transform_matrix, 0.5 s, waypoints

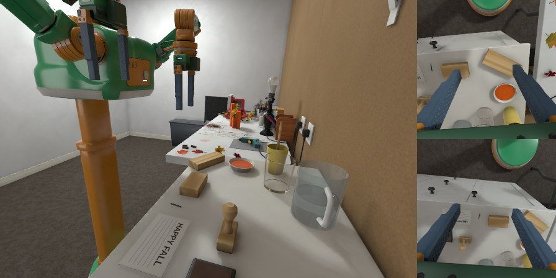R 226 -240 291, 0 0 -100, 0 100 0, 80. L 325 -55 213, 0 0 -100, 0 100 0, 80. Camera 554 -609 289, -25 92 -30, 96 27 4
right matrix: -1.000 0.000 -0.001 0.226 0.000 1.000 0.000 -0.240 0.001 0.000 -1.000 0.291; gripper: 0.080
left matrix: -1.000 -0.002 0.001 0.325 -0.002 1.000 0.000 -0.055 -0.001 0.000 -1.000 0.213; gripper: 0.080

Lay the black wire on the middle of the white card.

right matrix: -0.997 0.061 0.040 0.238 0.063 0.997 0.051 -0.252 -0.037 0.054 -0.998 0.288
left matrix: -1.000 -0.002 0.001 0.325 -0.002 1.000 0.000 -0.054 -0.001 0.000 -1.000 0.213
